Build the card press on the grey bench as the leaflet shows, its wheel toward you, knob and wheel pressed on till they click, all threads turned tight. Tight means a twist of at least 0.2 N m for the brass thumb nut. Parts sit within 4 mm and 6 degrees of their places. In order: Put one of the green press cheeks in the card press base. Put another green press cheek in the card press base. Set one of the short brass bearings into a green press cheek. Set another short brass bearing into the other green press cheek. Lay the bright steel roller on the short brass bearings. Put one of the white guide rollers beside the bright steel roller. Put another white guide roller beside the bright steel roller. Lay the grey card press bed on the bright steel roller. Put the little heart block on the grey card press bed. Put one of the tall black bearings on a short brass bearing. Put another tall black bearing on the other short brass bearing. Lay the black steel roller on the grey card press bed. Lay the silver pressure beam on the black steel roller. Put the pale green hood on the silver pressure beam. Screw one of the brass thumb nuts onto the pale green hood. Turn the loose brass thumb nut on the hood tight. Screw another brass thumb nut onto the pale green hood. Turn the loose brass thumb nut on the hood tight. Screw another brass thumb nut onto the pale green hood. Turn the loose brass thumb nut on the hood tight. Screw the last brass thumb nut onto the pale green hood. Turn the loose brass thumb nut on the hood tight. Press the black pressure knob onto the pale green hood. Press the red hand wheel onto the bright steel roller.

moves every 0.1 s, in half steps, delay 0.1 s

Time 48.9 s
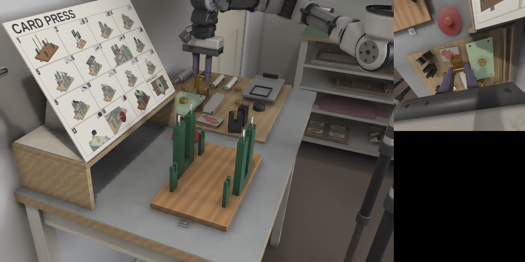C529 R509597509500600501408500540025e576548567

R505462394
R496462393
R488462392498498499500
R481464394
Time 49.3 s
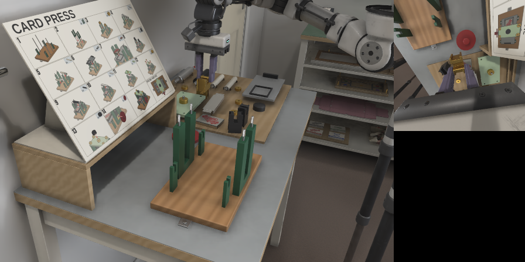C529 R509590486501600501408500540025e564543555

R476466397499498502500
R472466397e446486416
R470464397
R469468399
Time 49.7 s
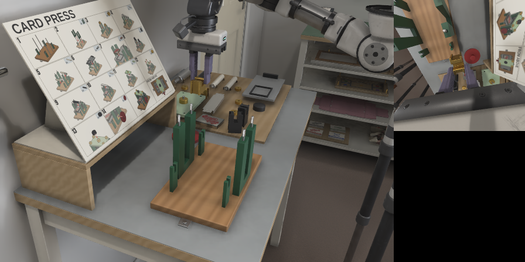C529 R504583464500600500408500539025e552539537

R472474404
R479502425
R485532451
R491550478
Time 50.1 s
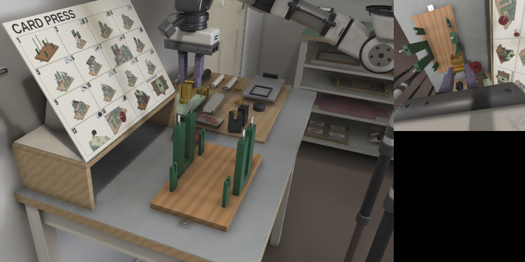C529 R499581446500600501408500539025e546538522

R498546493
R502528501
R500510500
R500500500
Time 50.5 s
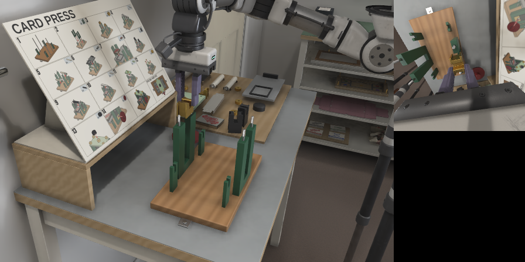C529 R499589445500600500408500539025e545542522

hold
hold
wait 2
R500502500498498499500
R500508500
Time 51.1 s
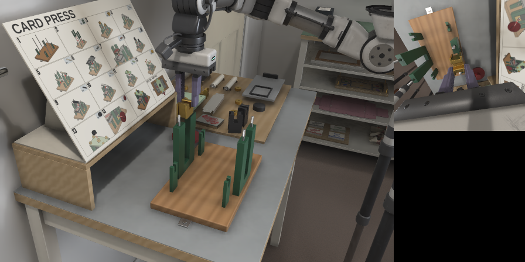C529 R499589445500600500408500539025e545542522

R500512500
R500512500
R500512500
R500510500
